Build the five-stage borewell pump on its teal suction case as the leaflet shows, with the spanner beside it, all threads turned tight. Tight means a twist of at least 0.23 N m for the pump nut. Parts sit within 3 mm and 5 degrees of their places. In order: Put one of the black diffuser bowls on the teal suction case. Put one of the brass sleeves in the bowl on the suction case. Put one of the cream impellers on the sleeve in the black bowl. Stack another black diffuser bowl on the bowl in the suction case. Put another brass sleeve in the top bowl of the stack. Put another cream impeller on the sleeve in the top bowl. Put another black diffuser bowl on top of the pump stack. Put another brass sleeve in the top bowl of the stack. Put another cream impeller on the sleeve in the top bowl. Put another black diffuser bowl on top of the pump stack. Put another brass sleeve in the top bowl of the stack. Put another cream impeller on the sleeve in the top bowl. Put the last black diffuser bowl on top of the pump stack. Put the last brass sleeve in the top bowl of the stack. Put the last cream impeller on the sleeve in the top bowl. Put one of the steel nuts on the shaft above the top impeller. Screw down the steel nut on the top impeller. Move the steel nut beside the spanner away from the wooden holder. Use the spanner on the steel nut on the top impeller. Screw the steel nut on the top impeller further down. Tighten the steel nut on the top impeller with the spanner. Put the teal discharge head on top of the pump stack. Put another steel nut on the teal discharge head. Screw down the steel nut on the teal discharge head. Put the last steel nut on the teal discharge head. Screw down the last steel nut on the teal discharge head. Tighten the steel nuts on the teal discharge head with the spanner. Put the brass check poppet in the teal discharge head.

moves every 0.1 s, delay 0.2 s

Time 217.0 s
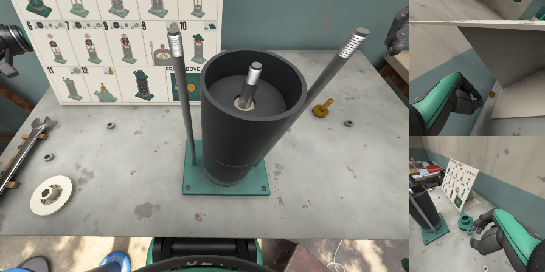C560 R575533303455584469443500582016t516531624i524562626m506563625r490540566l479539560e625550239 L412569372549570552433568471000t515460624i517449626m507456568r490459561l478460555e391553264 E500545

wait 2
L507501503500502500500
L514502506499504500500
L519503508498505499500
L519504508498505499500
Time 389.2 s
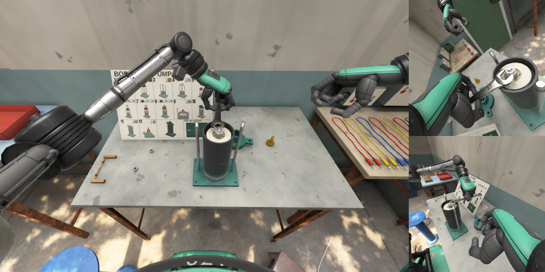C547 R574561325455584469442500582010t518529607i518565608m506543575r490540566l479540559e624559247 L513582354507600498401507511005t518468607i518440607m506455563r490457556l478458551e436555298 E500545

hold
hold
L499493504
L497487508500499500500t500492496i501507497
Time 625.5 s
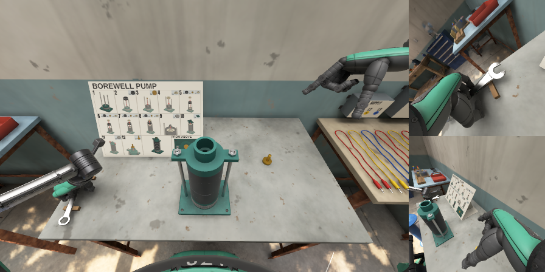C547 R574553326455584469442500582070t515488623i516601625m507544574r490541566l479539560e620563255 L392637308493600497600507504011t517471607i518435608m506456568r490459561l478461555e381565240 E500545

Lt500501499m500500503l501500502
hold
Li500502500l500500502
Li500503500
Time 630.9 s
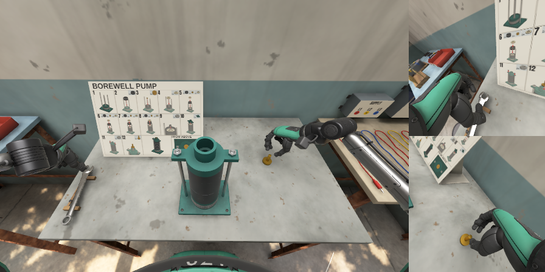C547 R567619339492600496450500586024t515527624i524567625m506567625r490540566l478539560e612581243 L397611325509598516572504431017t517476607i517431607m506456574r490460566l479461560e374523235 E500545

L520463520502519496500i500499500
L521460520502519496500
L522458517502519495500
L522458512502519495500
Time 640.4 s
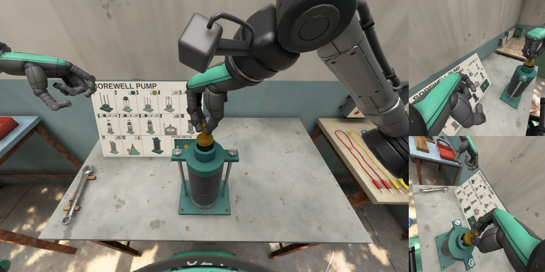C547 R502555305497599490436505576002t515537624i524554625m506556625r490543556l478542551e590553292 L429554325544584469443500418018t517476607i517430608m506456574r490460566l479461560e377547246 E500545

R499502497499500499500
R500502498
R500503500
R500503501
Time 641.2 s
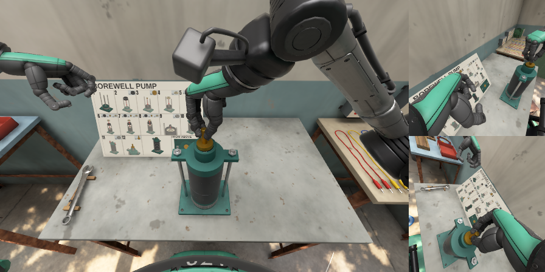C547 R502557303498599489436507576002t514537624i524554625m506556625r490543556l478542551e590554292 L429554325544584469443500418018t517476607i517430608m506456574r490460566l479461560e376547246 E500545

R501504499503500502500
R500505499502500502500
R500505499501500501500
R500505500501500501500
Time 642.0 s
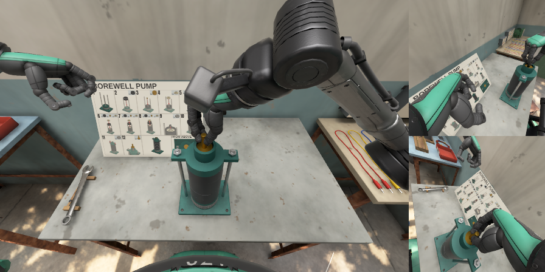C547 R502562303495600494436501577002t514537624i524553625m506556625r490543556l478542551e593557289 L429554325544584469443500418018t517476607i517430608m506456574r490460566l479461560e376547246 E500545

R500505500
R500505500i499496499
R500504500
R500499500
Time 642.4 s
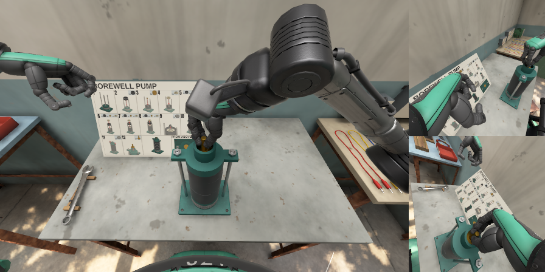C547 R502564303495600494436501576002t514537624i524553625m506555625r490543556l478542551e594558288 L429554325544584469443500418018t517476607i517430608m506456574r490460566l479461560e376547246 E500545

hold
hold
hold
hold
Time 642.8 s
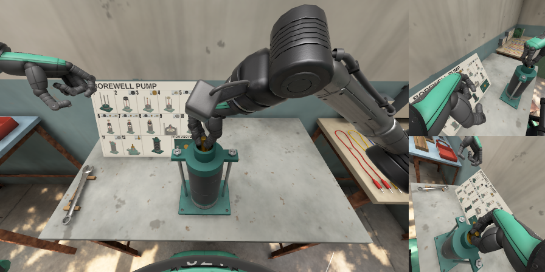C547 R502564303495600494436501577002t514537624i524553625m506555625r490543556l478542551e594558288 L429554325544584469443500418018t517476607i517430608m506456574r490460566l479461560e376547246 E500545

hold
hold
R500499500t500509498i499497499m500494497
Rt500503499i500499499m500498499
Rt500499500i500501500m500501500
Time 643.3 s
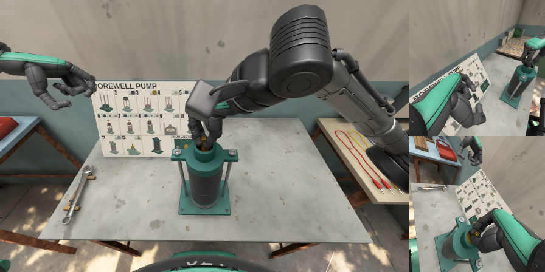C547 R502564303495600494436501577002t514537624i524553625m506555625r490543556l478542551e594558288 L429554325544584469443500418018t517476607i517430608m506456574r490460566l479461560e376547246 E500545

Ri500501500m500501500
Rt500498500i500502500m500502500
Rt500498500i500503500m500503500
Rt500495500i500507500m500506500r500499502l500499501
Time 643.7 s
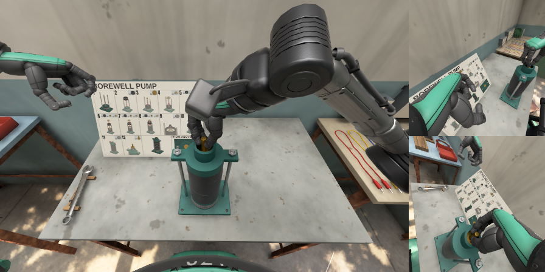C547 R502563303495600494436501577006t514535624i524555625m506557625r490543556l478542551e594558288 L429554325544584469443500418018t517476607i517430608m506456574r490460566l479461560e376547246 E500545

Rt501495500i500507500m500507500
Rm500507500r500498506l501498505
Rt501500500r500499504l501499504
Rm500504501
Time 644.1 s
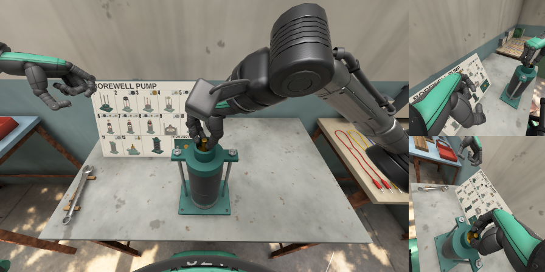C547 R502563303495600494436501577016t514530624i524561625m506561624r490542557l478541552e594558288 L429554325544584469443500418018t517476607i517430608m506456574r490460566l479461560e376547246 E500545

Rt500502500m500504501r500500505l501500505
Rt500507498i499497499m500499500r500500504l501500503
Rt501511497i499494498m500496499r500501500l500500499
Rt501512497i499494499m500494499r500500497l500500497
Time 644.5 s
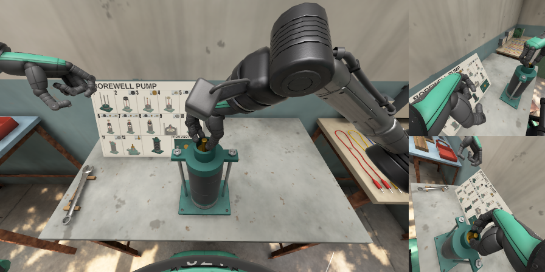C547 R502563303495600494436501577018t515530624i524563625m506564624r490541562l479540557e594558288 L429554325544584469443500418018t517476607i517430608m506456574r490460566l479461560e376547246 E500545

Rm500496499r500500497
Rt500504499r500500497l501501498
Rt500497501i500501500m500501501l501501498
Rt500496501m500502501r500500497l500501498
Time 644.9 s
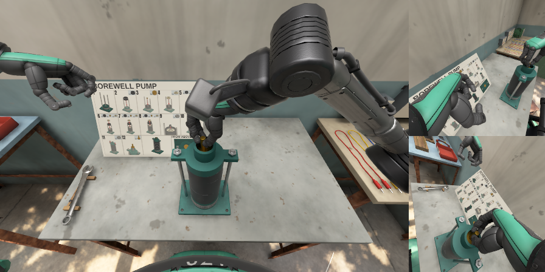C547 R502563303495600494436501577005t516539622i523558624m506560623r490541562l479539556e594558288 L429554325544584469443500418018t517476607i517430608m506456574r490460566l479461560e376547246 E500545

Rt500497501r500501499
Rt500498501r500500501l500500501
Rt500494501i501504501m500503501r500499507l500498506
Rt500494501m500503502
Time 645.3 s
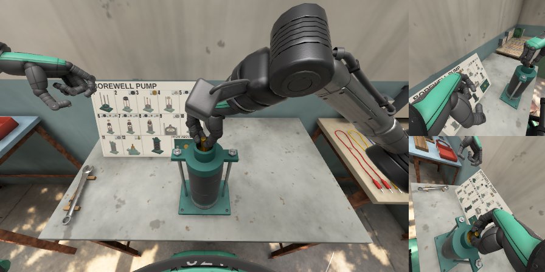C547 R502563303495600494436501577010t515535623i523559624m506561624r490541559l479541553e594558288 L429554325544584469443500418018t517476607i517430608m506456574r490460566l479461560e376547246 E500545

Rt500495501
Rt500499500m501503502
R500500500m501504502
hold
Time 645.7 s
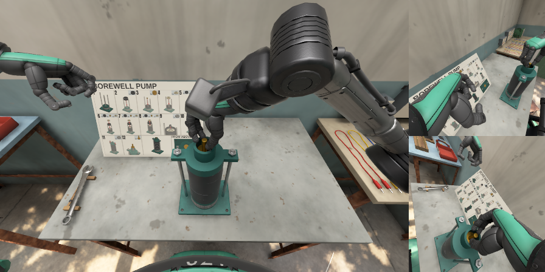C547 R502563303495600494436501577018t515530624i524563625m507562625r490540566l478539559e594558288 L429554325544584469443500418018t517476607i517430608m506456574r490460566l479461560e376547246 E500545

Rm500505502
hold
Rt500501500
hold
R500499501m500505501
R500497500
hold
Rm500499500
R500499500m500497499
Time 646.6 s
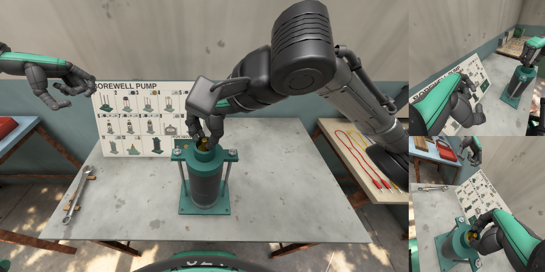C547 R502563303495600494436501577019t515531624i524563625m506566626r490540566l478539559e594558289 L429554325544584469443500418018t517476607i517430608m506456574r490460566l479461560e376547246 E500545

hold
hold
R500493500m500499500
R501485500
R511482504499500502500
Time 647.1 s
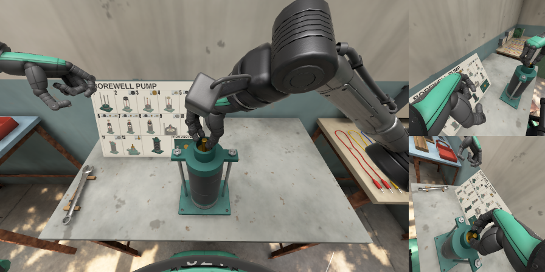C547 R502562303495600494436501577018t515531624i524563625m506564625r490540566l478539559e594557289 L429554325544584469443500418018t517476607i517430608m506456574r490460566l479461560e376547246 E500545

R524486508497501504500
R539492513495502506500
R549497515494502507500
R554499517493502508500
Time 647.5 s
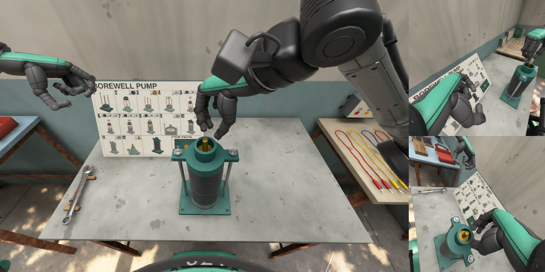C547 R510556306490599490437501577018t515531624i524563625m506563625r490540566l478539559e601556284 L429554325544584469443500418018t517476607i517430608m506456574r490460566l479461560e377547246 E500545

R553499517494502508500
R552499516494501508500
R552499515494501507500
R553499515495502507500
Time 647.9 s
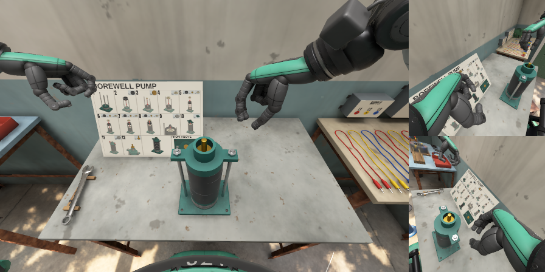C547 R531555313478596482438500579018t515531624i524563625m506563625r490540566l478539559e616558266 L429554325544584469443500418018t517476607i517430608m506456574r490460566l479461560e376547246 E500545

R553500515495502506500
R554500515495501507500
R553500515494501508500
R551500515494502508500
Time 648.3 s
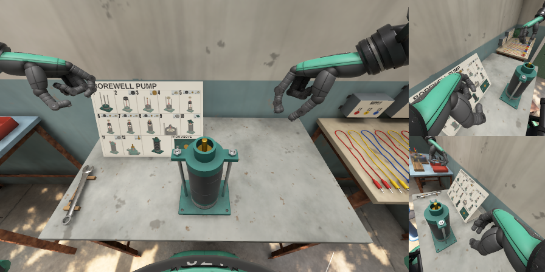C547 R550555318469592477440500580018t515531624i524563625m506563625r490540566l478539559e623555255 L429554325544584469443500418018t517476607i517430608m506456574r490460566l479461560e376547246 E500545

R547500514494502507500
R538500511495501506500
R527500508497501504500
R514500504498501502500
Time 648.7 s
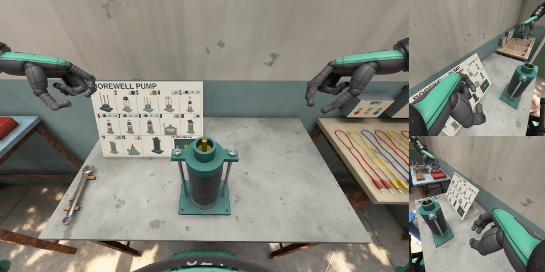C547 R571554324457585470442500581018t515531624i524563625m506563625r490540566l478539559e625554249 L429554325544584469443500418018t517476607i517430608m506456574r490460566l479461560e376547246 E500545

hold
hold
hold
hold
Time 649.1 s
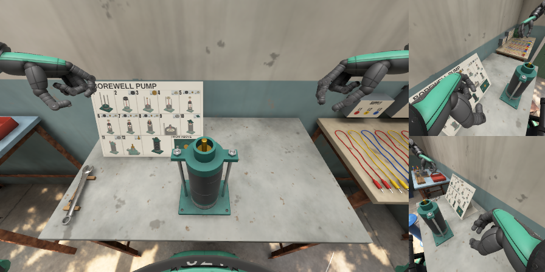C547 R575554325455584469443500582018t515531624i524563625m506563625r490540566l478539559e625554249 L429554325544584469443500418018t517476607i517430608m506456574r490460566l479461560e376547246 E500545

hold
hold
hold
hold
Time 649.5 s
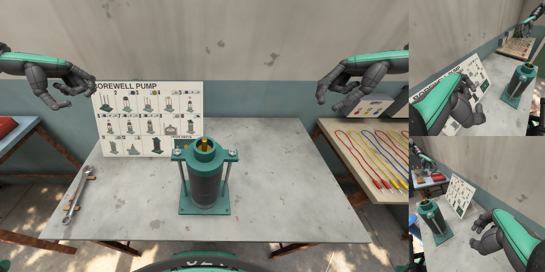C547 R575554325455584469443500582018t515531624i524563625m506563625r490540566l478539559e625554249 L429554325544584469443500418018t517476607i517430608m506456574r490460566l479461560e376547246 E500545

hold
hold
hold
hold
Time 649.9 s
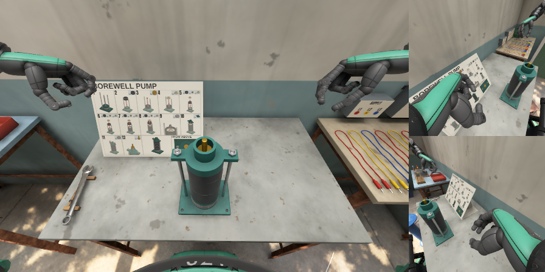C547 R575554325455584469443500582018t515531624i524563625m506563625r490540566l478539559e625554249 L429554325544584469443500418018t517476607i517430608m506456574r490460566l479461560e376547246 E500545

done
